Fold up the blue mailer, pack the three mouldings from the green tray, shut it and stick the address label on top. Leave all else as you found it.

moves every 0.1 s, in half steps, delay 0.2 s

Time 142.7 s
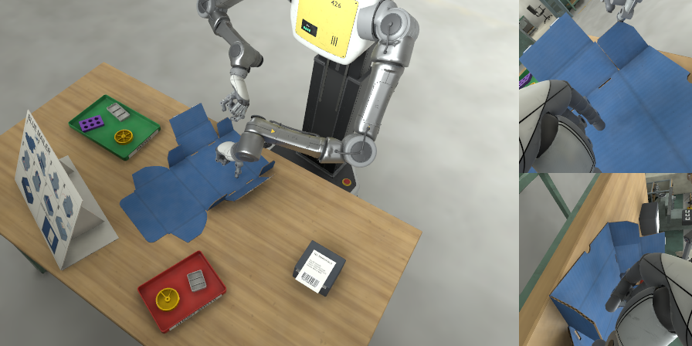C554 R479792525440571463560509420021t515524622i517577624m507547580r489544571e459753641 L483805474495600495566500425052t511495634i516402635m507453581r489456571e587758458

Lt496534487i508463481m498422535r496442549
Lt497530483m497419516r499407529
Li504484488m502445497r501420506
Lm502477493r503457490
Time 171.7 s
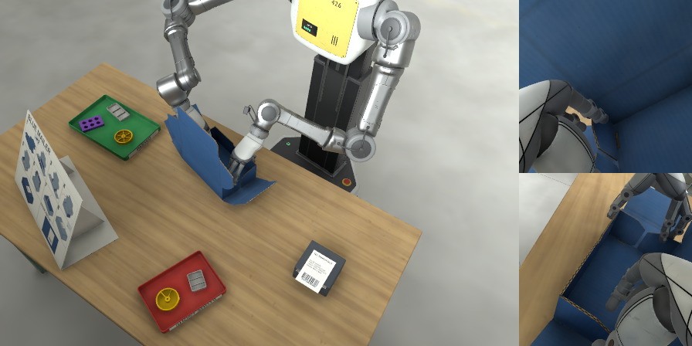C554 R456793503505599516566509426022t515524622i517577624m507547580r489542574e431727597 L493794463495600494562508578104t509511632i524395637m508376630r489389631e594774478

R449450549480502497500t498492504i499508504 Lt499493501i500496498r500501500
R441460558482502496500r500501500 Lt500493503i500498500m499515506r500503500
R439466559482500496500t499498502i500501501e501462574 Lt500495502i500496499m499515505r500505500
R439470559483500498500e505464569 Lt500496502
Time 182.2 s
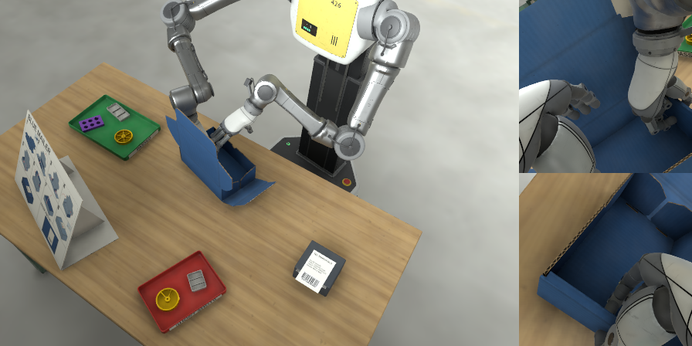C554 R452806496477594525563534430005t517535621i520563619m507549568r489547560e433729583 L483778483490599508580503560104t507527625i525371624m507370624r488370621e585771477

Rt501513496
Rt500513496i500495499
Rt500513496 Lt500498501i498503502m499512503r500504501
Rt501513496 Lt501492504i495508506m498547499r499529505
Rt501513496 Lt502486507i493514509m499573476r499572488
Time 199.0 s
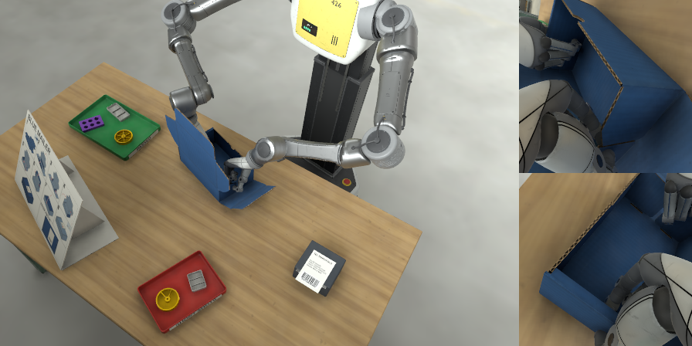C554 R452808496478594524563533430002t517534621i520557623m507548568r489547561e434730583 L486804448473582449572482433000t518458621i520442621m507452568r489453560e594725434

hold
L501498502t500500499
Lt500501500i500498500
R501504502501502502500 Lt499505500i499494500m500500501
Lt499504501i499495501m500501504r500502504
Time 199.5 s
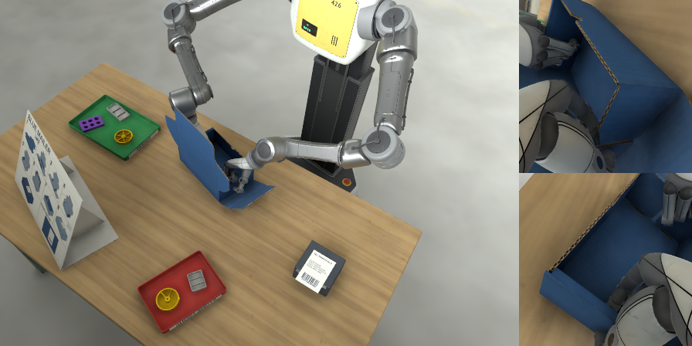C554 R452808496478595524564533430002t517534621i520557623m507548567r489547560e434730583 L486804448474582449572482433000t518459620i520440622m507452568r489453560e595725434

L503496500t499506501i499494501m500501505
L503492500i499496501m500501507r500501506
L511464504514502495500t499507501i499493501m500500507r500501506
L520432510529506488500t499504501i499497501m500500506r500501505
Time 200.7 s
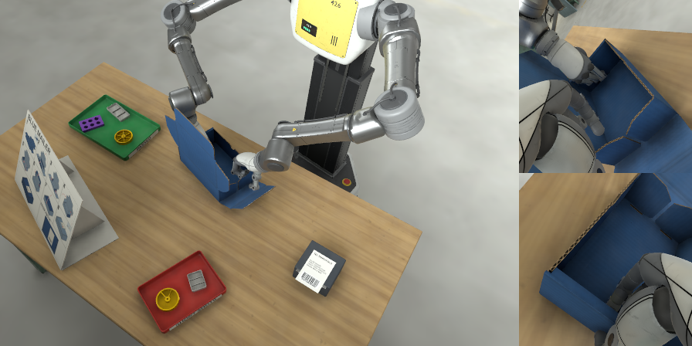C554 R452808496478595524564532430002t517534621i520557623m507548567r489547560e434730583 L499784442484598487566501425034t514484626i516414628m507453580r489457571e596687427

L556478428530504490500e533544500
L548478438527504492500e511530502
L527486467516502495500
L508496491506500498500
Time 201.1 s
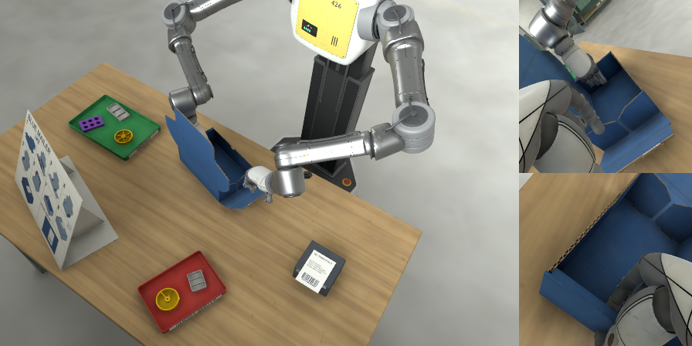C554 R452808496478595524564532430002t517534621i520557623m507548567r489547560e434730584 L510779428490599508564513425036t513485626i516413628m507453580r489457571e604696426

R502504503
L501498502
L510506493501500502500t499502502i500498502
L533526465508500507500
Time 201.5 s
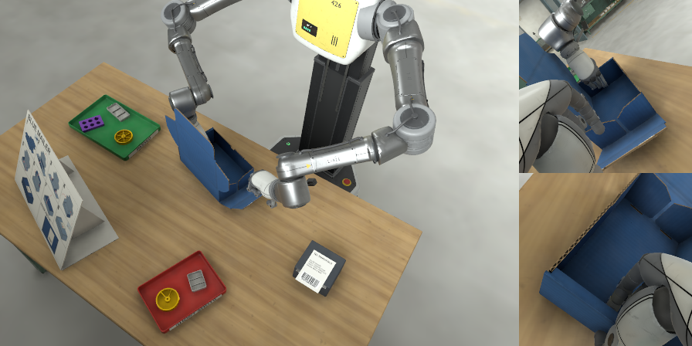C554 R452808496478595524564532430002t517534621i520557623m507548567r489547560e434730583 L511779427491599511565514425036t513485626i516413628m507453580r489457571e604696426

L549548445514500512500
L542572453515500513500t499503503i500497502e490578513
L520574480514500512500e472572516
L489534516508500507500
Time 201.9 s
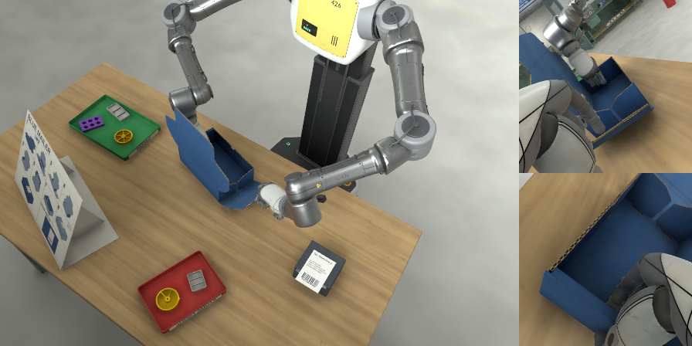C554 R452808496478595524564532430002t517534621i520557623m507548567r489547560e434730584 L519789418483597519563525427040t513488629i516410631m507453580r489457571e607708428

L467490540502498503500
L459458549
L457446553500500500500
L454448555e484468495
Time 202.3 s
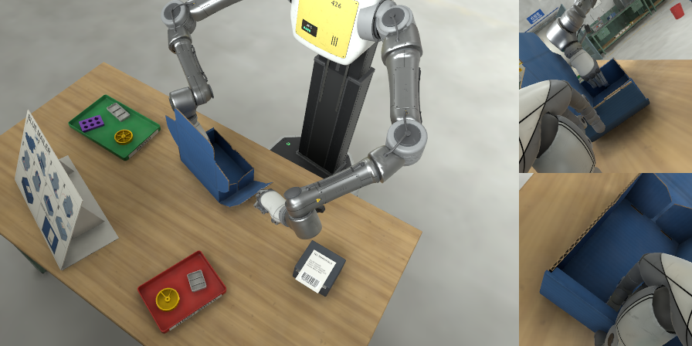C554 R452808496478595524564532430002t517534621i520557623m507548567r489547560e434730583 L513790424480595523562531428043t512490631i516408632m507453580r489457571e605711428

L451458558e475472497
L452468559e469482499
L454480558e468494501
L459490551501500502500e468506504
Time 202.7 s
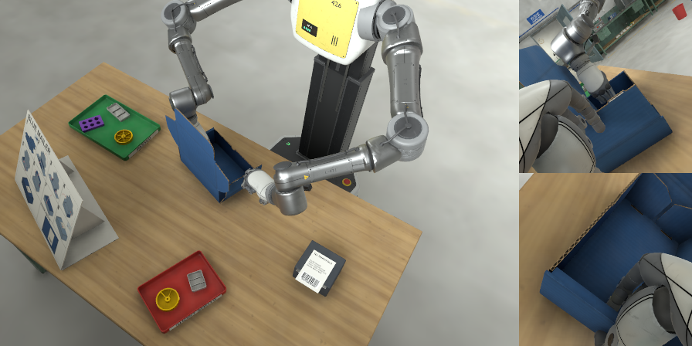C554 R452808496478595524564532430002t517534621i520557623m507548567r489547560e434730583 L503781436480595523562530428043t512490631i516408632m507453580r489457571e601704427

L464502545502500503500t500499499i500501500e469514506
L467514540505500506500e472526509
L472526536508500507500t500498497i500503497e474540512
L477536530508500507500t500495500i500505500e475546514
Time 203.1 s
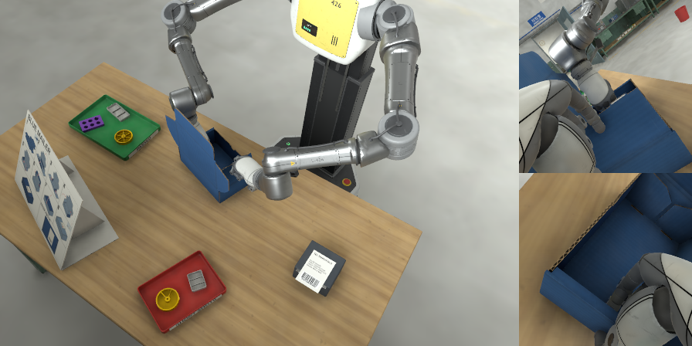C554 R452808496478595524564532430002t517534621i520557623m507548567r489547560e434730583 L494781446478594525562533429041t512489630i516409632m507453580r489457571e596706428

L482544526508500507500t501487499i501512499m500500497r500500497e478552517
L486548521508500507500t502477496i503521496e480556520
Rt503521492i504480487 L491550514505500506500t501479494i502520494m500500496r500500497e480552520
Rt503521492 L494544509501500502500t501481493i503519493m500500497r500500497
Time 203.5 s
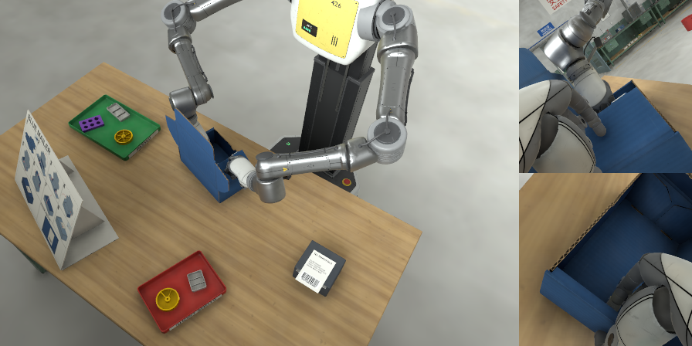C554 R452808496478595524564532430002t517534621i520557623m507548567r489547560e434730583 L489790452474591531560541431023t515477629i517421630m507453578r489457569e592716431

Rt503521492 L496536508494500495500t498515500i499494496m500500499r500500499
Rt503521492 L496528511487500490500t498514496i498488496m500500505r500500504
Rt503521492 L494524512482500486500t499512496m500500505
Rt503521492 L495518506479500483500t500501496i498492498
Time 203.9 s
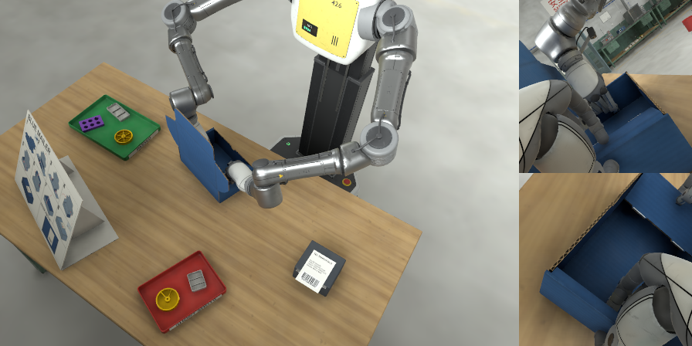C554 R452808496478595524564532430002t517534621i520557623m507548567r489547560e434730584 L488798454476593529560537430022t515477625i517425623m507453576r489457568e588720433

Rt503521492 L498512504477500480500t500502499i500497500
Rt503521492 L501510502474500479500t500498501i500499501e456442498
Rt503521492 L501510502474500479500t501495501i500501502e447440503
Rt503521492 L501510502476500478500t501495501e444440510
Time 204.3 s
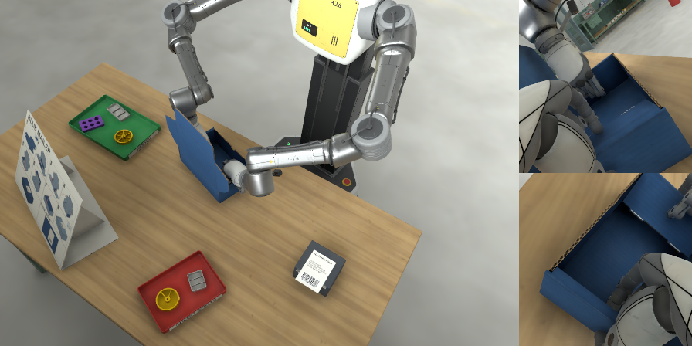C554 R452808496478595524564532430002t517534621i520557623m507548567r489547560e434730583 L488801454489599513564516425029t515480621i516416622m507453578r489457572e581709432

Rt503521492 L501506502475500477500t501496500
Rt503521492 L503504500472500476500t501496500
Rt503521492 L503504500471500475500t501496500
Rt502521492 L501504502471500475500t501496500
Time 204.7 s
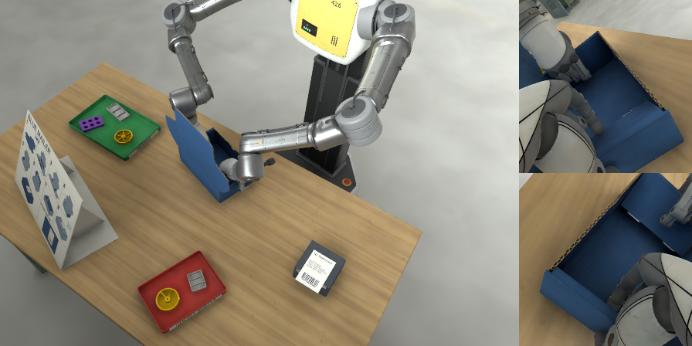C554 R452808496478595524564532430002t517534621i520557623m507548567r489547560e434730583 L488802453506600493565491424023t516474622i516417624m507453579r489457572e567695435

Rt502521492 L501504502472500476500t501496500e420454546
Rt502521492 L501504502475500481500t501496500
Rt502521492 L501504502481500485500t500496499i501506499m500500499r500500499
Rt502521492 L501506502486500488500m500500498r500499498
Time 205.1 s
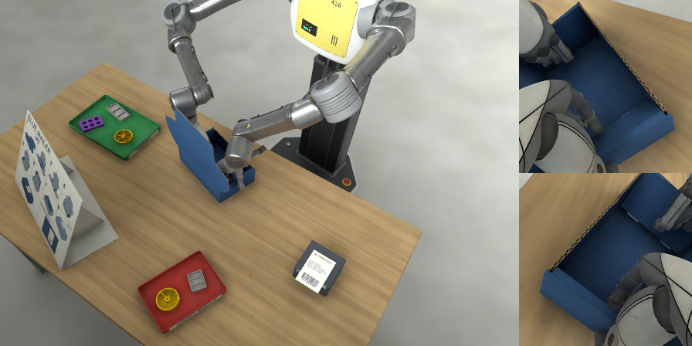C554 R452808496478595524564532430002t517534621i520557623m507548567r489547560e434730583 L489803453523594474561465429019t516471622i516417624m507453580r489457572e552684444

Rt502521492 L501506502490500493500t500494498i501508498m500500497r500500497
Rt502521492 L501506502t501493498m500500497r500500497
Rt502521492 L502506503t501492498i501506499m500500497r500500497
Rt502521492 L502508503t501491498i501506499
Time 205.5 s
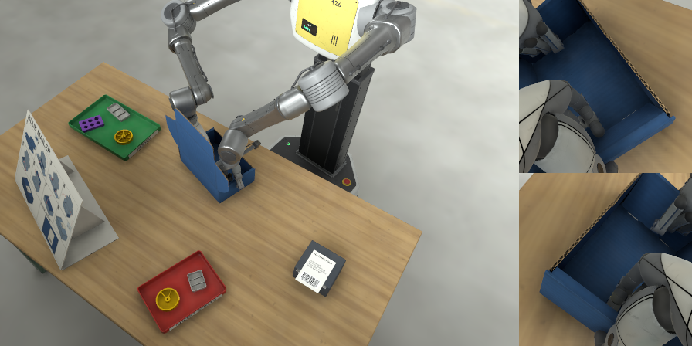C554 R452808496478595524564532430002t517534621i520557623m507548567r489547560e434730583 L489804452529590467559456432016t516470622i517422622m507453577r489457569e546683449

Rt502521492 L502506503503500500500t501490498i501506499m500500498r500499498
Rt502521492 L502502503512500509500t501489497i501505499m500500498
Rt502521492 L504500502515500513500t501488497i501506499
Rt502521492 L506500501510502510500t501487497i501507499r500500499
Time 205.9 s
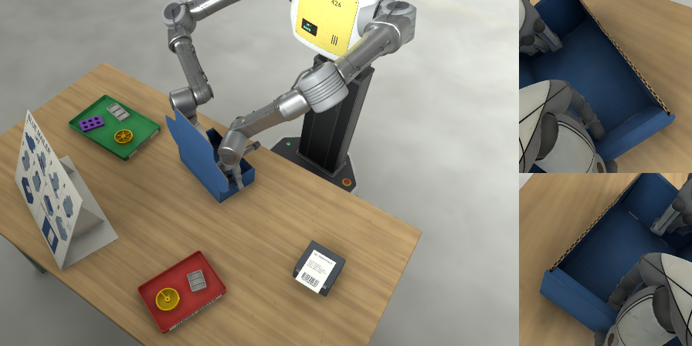C554 R452808496478595524564532430002t517534621i520557623m507548567r489547560e434730583 L489805452526592470560460431013t517468621i518426622m507453575r489456566e549685447

Rt502521492 Lt501487497m500500499
Rt502521492 Lt501486497i501508498r500499498
Rt502521492 Lt501485496i501509497m500500498
Rt502521492 L501502502504500502500t501484496i501510497
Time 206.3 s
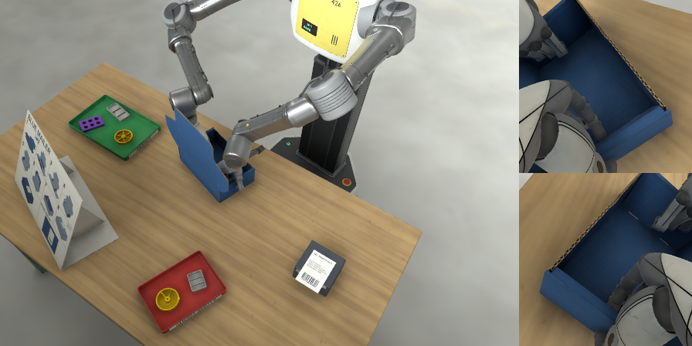C554 R452808496478595524564532430002t517534621i520557623m507548567r489547560e434730584 L489805452522594474561466429011t517467621i518427622m507452574r489455565e552686444

Rt502521492 L502500499513500510500t501484495
Rt502521492 L504498495521500517500t502483494i502511496e555544466
Rt502521492 L507498492524500522500t502482494
Rt502521492 L507500490523500520500t502481494
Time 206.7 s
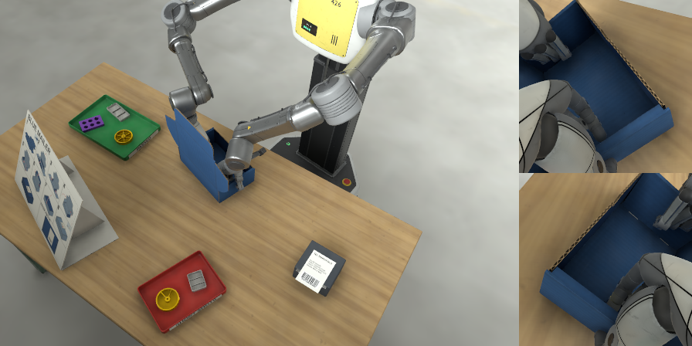C554 R452808496478595524564532430002t517534621i520557623m507548567r489547560e434730583 L489805452516597482563476426010t517466622i518430622m507451573r489455564e559690440

Rt502521492 Lt502480493i501506498m500502499
Rt502521492 Lt502479492m500502499r500501500
Rt502521492 L505504494504498502500t503478491i501506498m500502499
Rt502521492 Lt503478491r500501499
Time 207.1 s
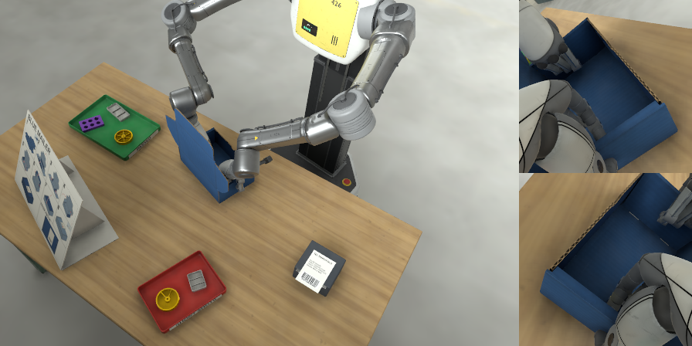C554 R452808496478595524563532430002t517534621i520557623m507548567r489547560e434730583 L488804452508599490563487424009t517466622i519433620m507449574r489454563e566696436

Rt502521492 Lt503477491i501507498m500502499
Rt502521492 Lt503477490i501508497m500502499r500500499
Rt502521492 Lt503476490i501509497m500501499
Rt502521492 Lt503476489i501510496
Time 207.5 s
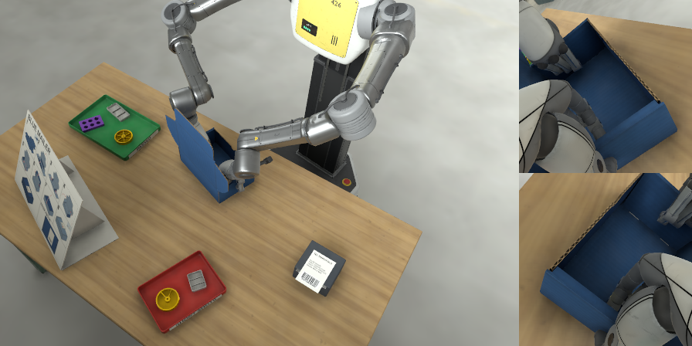C554 R452808496478595524564532430002t517534621i520557623m507548567r489547560e434730583 L489804452507599490563488423009t517465622i519433621m507448575r489455562e567696436

Rt502521492 Lt503475489i502511496
Rt502521492 L505504496t503475489
Rt502521492 Lt503474488i502512495r500500499
Rt502521492 L503504498t504474488i502513495m500502499
Rt502521492 L503502498t504473487i502514494
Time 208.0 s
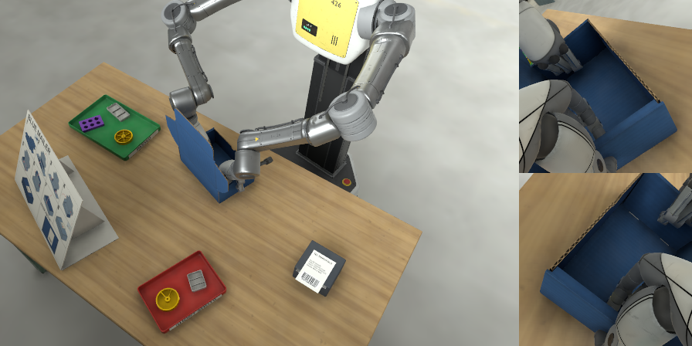C554 R452808496478595524564532430002t517534621i520557623m507548567r489547560e434730583 L489804452507599491563488423009t517465622i519432621m507447574r489454562e567696436

Rt502521492 L502502499500498500500t504472487m500501499
Rt502521492 Lt503476490i501512496r500499499
Rt501521492 Lt503480492i501508498
Rt501521492 L502500499t502487495i501504499m500501499
Rt501521492 Lt500497499i500501500m500501500r500501501
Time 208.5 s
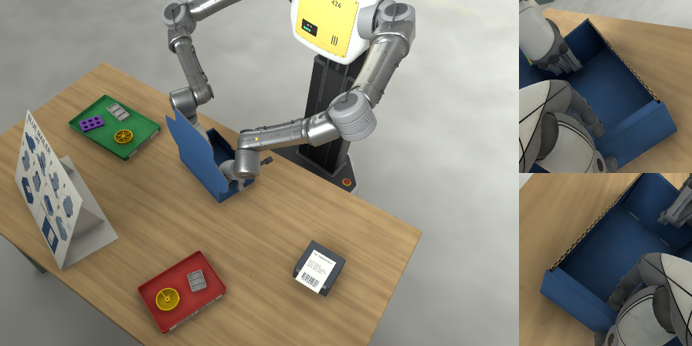C554 R452808496478595524563532430002t517534621i520557623m507548567r489547560e434730583 L489804452507599491563488424009t517465622i519432621m507446574r489454561e567696436

Rt501521492 L501500502499498498500t500500499i500500499m500501500r500501501
Rt501521492 Lt500501500i500499500m500500501
Rt501521492 L500502503498498497500m500500501e482494509
Rt501521492 L498510504487500490500i500498501m500499500e459482521
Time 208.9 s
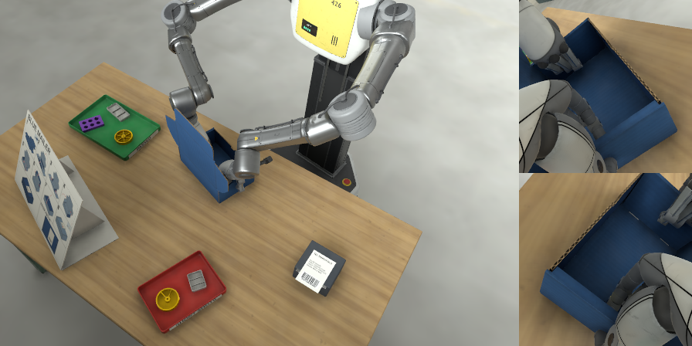C554 R452808496478595524563532430002t517534621i520557623m507548567r489547560e434730583 L489804452508599490564487424012t517467622i519432620m507447574r489454561e566696436

R500504503501500502500t501521492 L496518505478500481500t500501500i500497501e435476537
Rt501521492 L498522507473500478500i499498500m500500499
Rt501521492 L499522506475500481500i499499500
Rt501521491 L500512503486500488500
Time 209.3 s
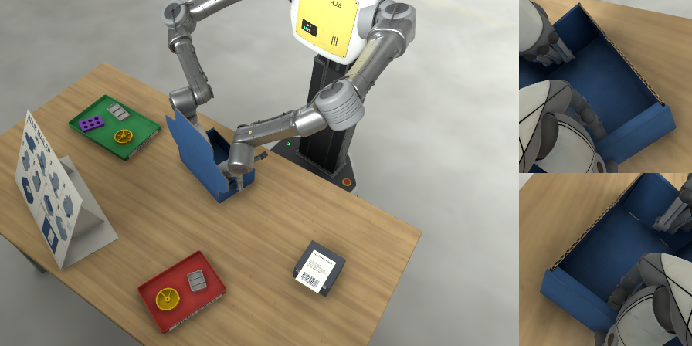C554 R452808496478595523564532430002t517534621i520557623m507548567r489547560e434730584 L488807452520595477561470427017t516470622i519428621m507446574r489454561e554689443

Rt501521492 Lt500498499i499497502m500504504r500502505
Rt501521492 Lt501494499i500501502m500507505r500502509
Rt501521492 Lt500494499i500502501m500506503r500502507
R500504503t501521492 Li500504500
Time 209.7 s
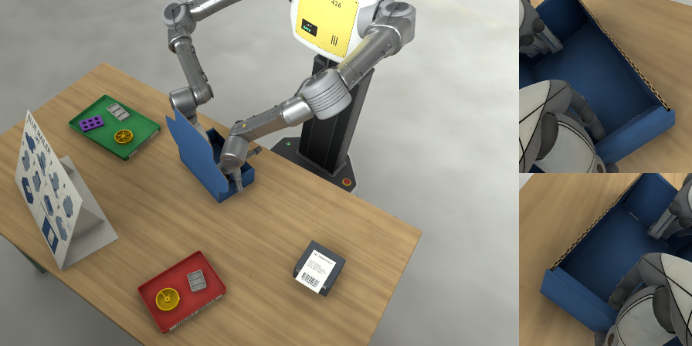C554 R452808496478595524564532430002t517534621i520557623m507548567r489547560e434730583 L488808452524593471560463429018t516472622i517425622m507450577r489456565e549688446

Rt501521492 Lt500495499m500501499
Rt501521492 L504504499
Rt501521492
Rt501521492
Rt501521492
Rt501521492 L505504496500500500500
Rt501521492 L508500494501500502500
Rt501521492 L510498493502498503500t500496500i501504499m500501498r500499499
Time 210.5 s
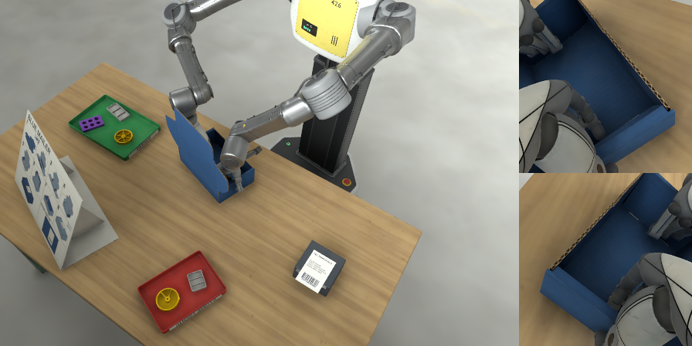C554 R452808496478595523564532430002t517534621i520557623m507548567r489547560e434730583 L488808453524593471560463429017t516471622i517425623m507452578r489457569e549688446

Rt501521492 L510496493504498502500
Rt501521492 Lt500496499i501505498r500500499
Rt501521492 Lt500494499i501507498
Rt501521492 Lt500494499i501508498m500501499r500500499
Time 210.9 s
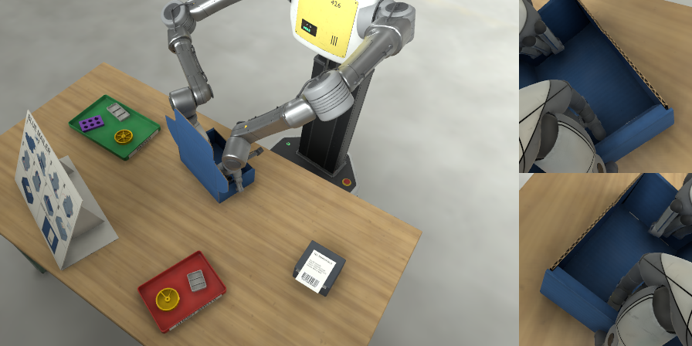C554 R452808496478595523564532430002t517534621i520557623m507548567r489547560e434730583 L488807452523594473560465428015t516470622i518426623m507452577r489455568e551688445

Rt501521492 Lt500493499i501508498m500501498
Rt501521492 Lt500492498i501509497r500500499
Rt501521492 Lt500492498i502510497r500500499
Rt501521492 Lt500491497i502511496
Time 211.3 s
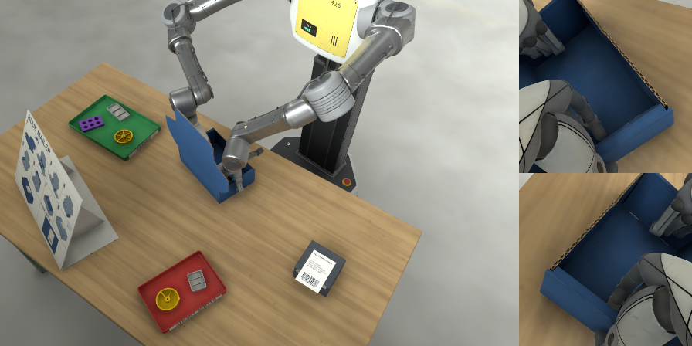C554 R452808496478595523564532430002t517535621i520557623m507549567r489547560e434730583 L489807452523594473560465428014t516469623i518426623m506452576r489455567e552688445

Rt501521492 Lt500490497i502512496m500501498r500500499
Rt501521492 Lt500489497i502513496
Rt501521492 L506500495t500488497r500500499
Rt500521492 Lt500487496i502513495r500500499
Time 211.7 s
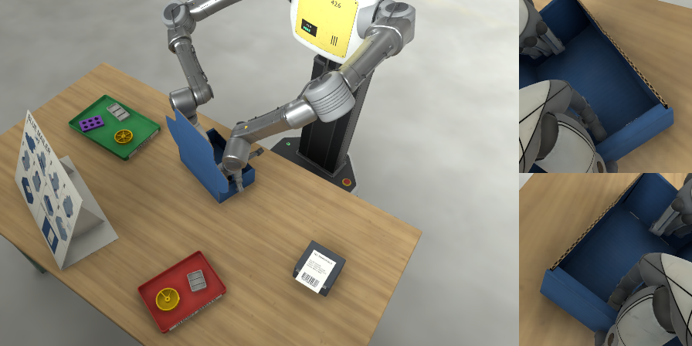C554 R452808496478595523564532430002t517535621i520557623m507549567r489547560e434730583 L489807452523594473560465428012t517468622i518428622m506452575r489455566e552688444

Rt500521492 Lt500487496m500501499
Rt500521492 Lt500485495i502514494r500500499
Rt500521492 Lt500485495i502514494m500501499
Rt500521492 Lt500484495i502514494r500500499
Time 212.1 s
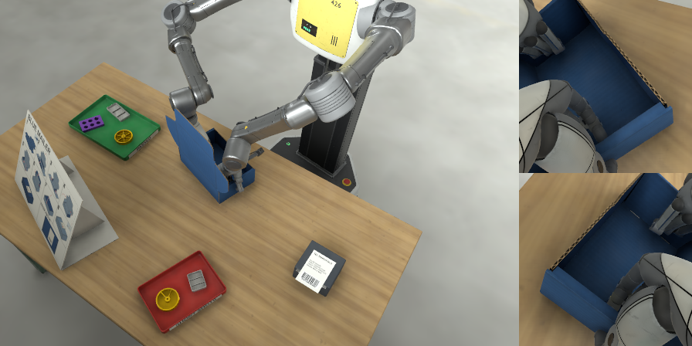C554 R452808496478595523564532430002t517534621i520557623m507549567r489547560e434730583 L489807452523594473560465428009t517467622i519431622m506452574r489455565e552688444

Rt500521492 Lt500484494i502513494m500500498r500500499
Rt500521492 Lt500483494i502513494
Rt500521492 Lt500483494
Rt500521491 Lt501480493i503513494r500501499
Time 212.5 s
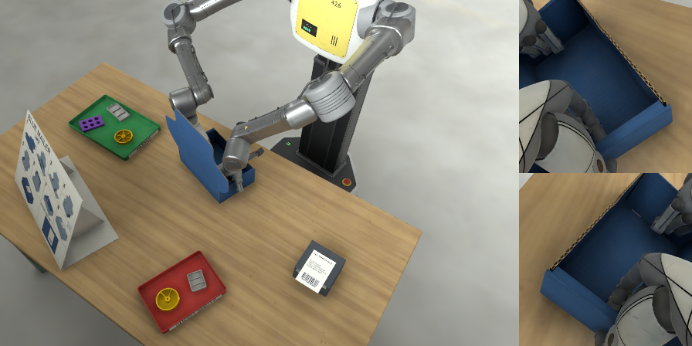C554 R452808496478595523564532430002t517534621i520557623m507549567r489547560e434730583 L489807451523594473560465428005t517465622i519435620m507452572r489454565e552688444

Rt500521491 Lt501479493i503513494
Rt500521492 Lt501479492i502513494m500500499r500501498
Rt500521492 Lt501479492
Rt500521492 L502500503499498498500t500486495i500507497r500500499
